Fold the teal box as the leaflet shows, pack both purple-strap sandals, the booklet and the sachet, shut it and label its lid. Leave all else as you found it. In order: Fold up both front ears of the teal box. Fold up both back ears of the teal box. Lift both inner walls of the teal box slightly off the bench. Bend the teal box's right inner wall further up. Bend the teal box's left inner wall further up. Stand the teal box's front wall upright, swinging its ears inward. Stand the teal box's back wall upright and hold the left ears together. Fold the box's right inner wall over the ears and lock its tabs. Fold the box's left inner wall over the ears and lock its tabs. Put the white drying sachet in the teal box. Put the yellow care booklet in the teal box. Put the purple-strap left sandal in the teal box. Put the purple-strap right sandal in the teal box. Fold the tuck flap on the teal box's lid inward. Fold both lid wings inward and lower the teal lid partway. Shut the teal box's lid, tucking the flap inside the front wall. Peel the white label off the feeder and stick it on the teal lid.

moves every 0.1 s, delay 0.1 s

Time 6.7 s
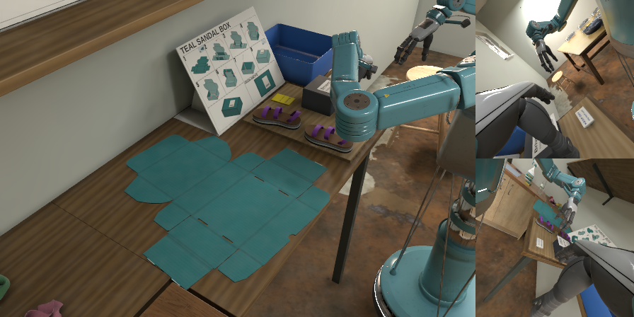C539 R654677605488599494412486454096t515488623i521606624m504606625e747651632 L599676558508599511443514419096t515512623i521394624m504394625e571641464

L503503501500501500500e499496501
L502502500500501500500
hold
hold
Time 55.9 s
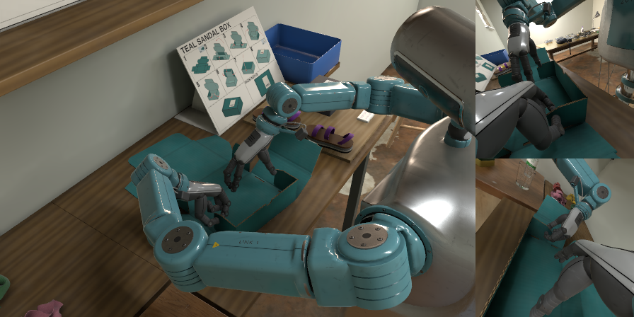C539 R515690467511599499405510469096t515488623i521604625m504606625e598649503 L494702439535588469436499423000t517463606i519449608m506455563e484651372

R508494490500527494500
R508498490500526494500
R508499490500526494500
R508500491500526494500e489495496
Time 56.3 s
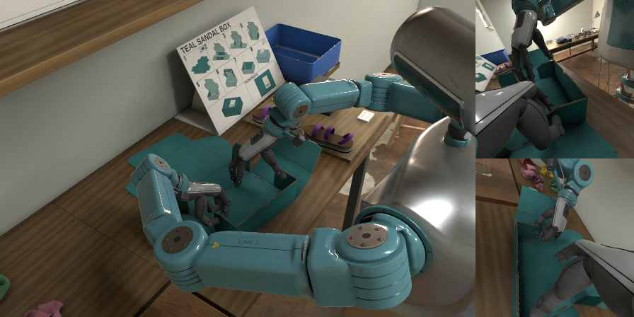C539 R519688463518598493402519508096t515488623i521604625m504606625e596648502 L494702439535588469436499423000t517463606i519449608m506455563e484651372

R509500491501526494500 Le498497500
R509499491501526494500
R508500491500525494500
R506509493500519495500
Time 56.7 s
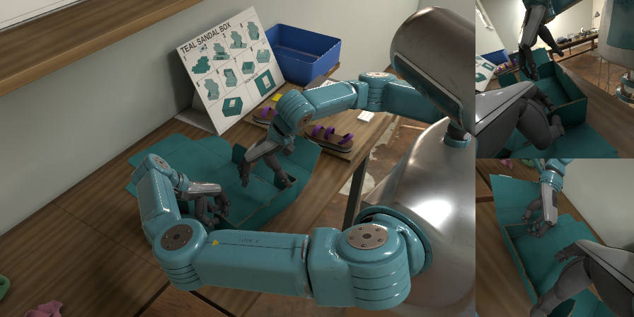C539 R523688459523596486414526543096t515488623i521604625m504606625e591647499 L494702439535589469436499423000t517463606i519449608m506455563e483650372

R503520496500513496500
R501527499
R499528501
R499526501
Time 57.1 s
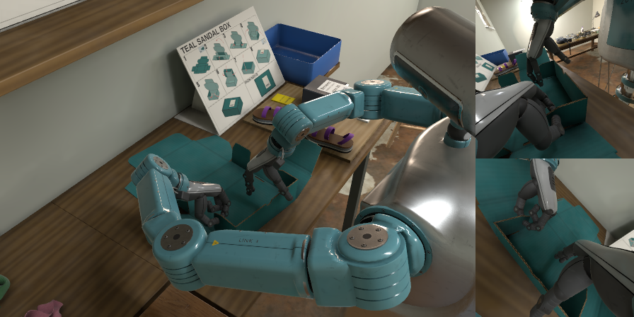C539 R524698458524596484420529553096t515488623i521604625m504606625e590652497 L494702439535588469436499423000t517463606i519449608m506455563e483650372

R499523501
R498518502
R498512503
R499509502t500504502
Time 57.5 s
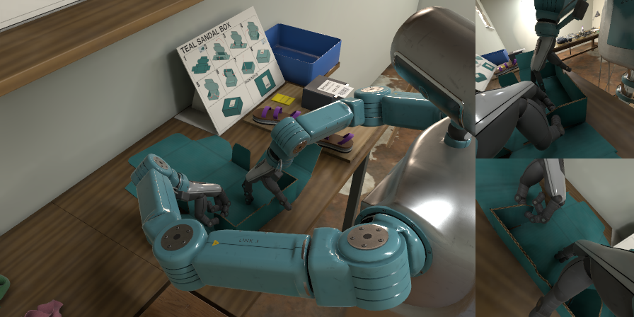C539 R523704458524596484420529552096t515482621i521604625m504606625e591655496 L494702439535589469436499423000t517463606i519449608m506455563e483650372

Rt500508503
R500507502t500509503m500501500
Rt500509503
R501506502500501499500 Lt501494497i501507496
Rt500507502m500503500 Lt500498499i500502499
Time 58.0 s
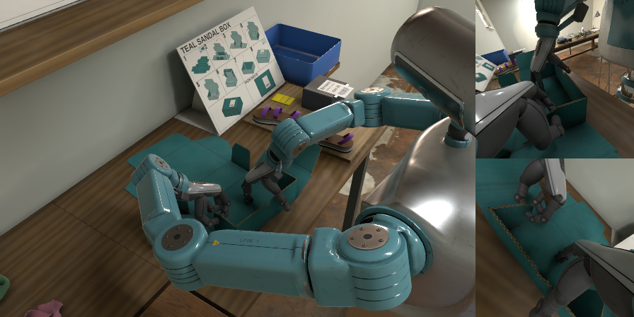C539 R523704458523596484420528553096t515485622i521604625m504605625e591655496 L494702439535589469436499423000t517463606i519449608m506455563e483650372

R500506502t500508502 Lt500501500i500499500
Lt500502500
Rt500507502m500503500 Li500498500
Rm499504500 Lt501503500i500497500
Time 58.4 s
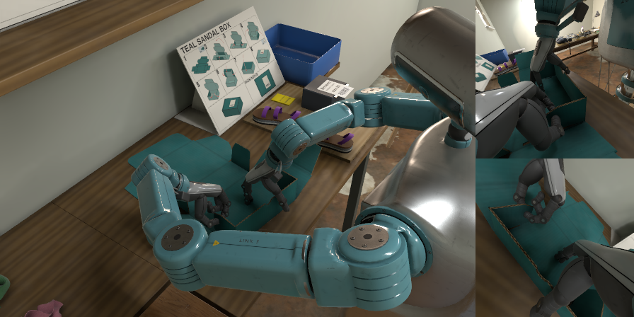C539 R523704458523596484420528553096t515489623i521604625m505605625e591655496 L494703439535589469436499423000t517465606i519448608m506455563e483650372

Rt500505502 Lt500506501i499493500m500500502
Rt500505501m499505500 Lt500511501i498486500m500500503
Rt500504501 Lt499510500i498485500m500501509
Lt500507500m500500506
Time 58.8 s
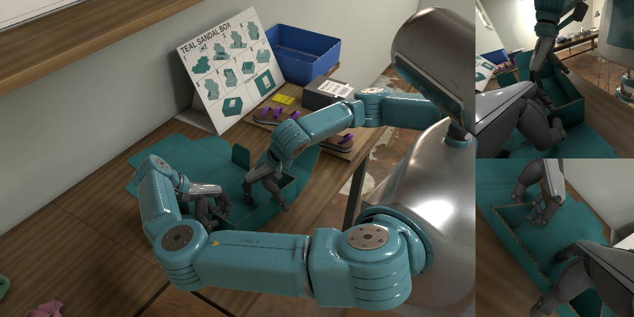C539 R522704458523596484420528553096t515491624i521604625m504604625e591656496 L494703439535589469436498423011t517473606i518438608m506455565e483650372

Rt500501500m499506499 Lt500501500m500500506
Rt499500500m499507500 Lm500500504
Rt500499499 Lm500501504
Rm499508499
